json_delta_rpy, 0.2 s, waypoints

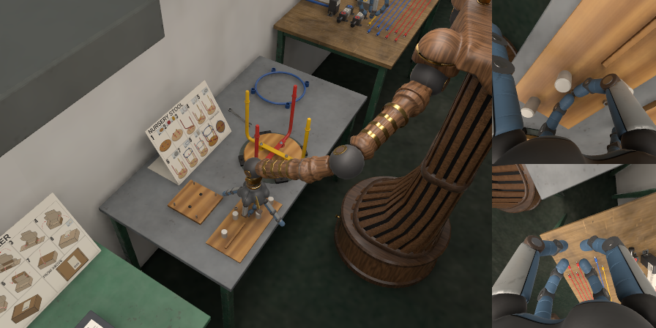R 539 -486 389, 0 0 -100, 43 -90 0, 40, tips 0 -30 179, 30 0 179, 0 30 179, -29 0 178. L 521 672 13, 0 0 -100, 0 100 0, 6, tips 0 13 164, 145 0 159, 0 -13 164, -146 0 158. Base. Camera -42 1617 1579, 35 -55 -75, -84 -54 1

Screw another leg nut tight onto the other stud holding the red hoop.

{"right": {"position": {"x": 0.2, "y": 0.2, "z": -0.1}, "index": {"index_x": 0.1, "index_y": 0.0, "index_z": 0.0}, "middle": {"middle_x": 0.0, "middle_y": 0.1, "middle_z": 0.0}, "ring": {"ring_x": -0.1, "ring_y": 0.1, "ring_z": 0.0}}, "left": {"position": {"x": 0.0, "y": -0.3, "z": -0.9}, "grip": 0.00, "thumb": {"thumb_x": 0.0, "thumb_y": -3.0, "thumb_z": -3.0}, "index": {"index_x": -5.0, "index_y": 0.0, "index_z": 4.0}, "middle": {"middle_x": 0.0, "middle_y": 5.0, "middle_z": -5.0}, "ring": {"ring_x": 7.0, "ring_y": 0.0, "ring_z": 6.0}}, "base": {"forward": 0.0, "left": -0.1, "turn_left": 0.0}}
